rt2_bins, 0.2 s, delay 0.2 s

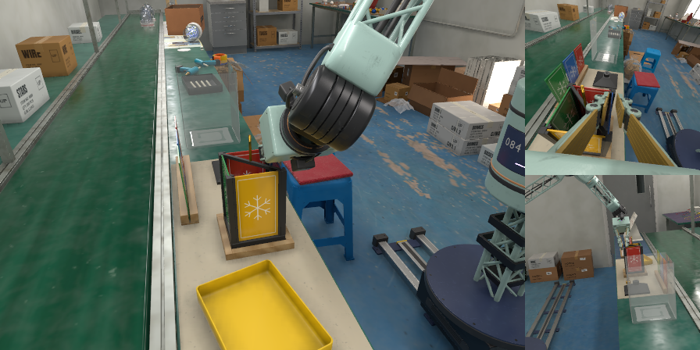R 874 45 200, 0 -82 -57, -100 0 0, 19. Base. Camera 1063 739 551, -20 -85 -49, -97 24 -2

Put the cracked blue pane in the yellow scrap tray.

0 128 128 128 128 128 128 255 128 128 128
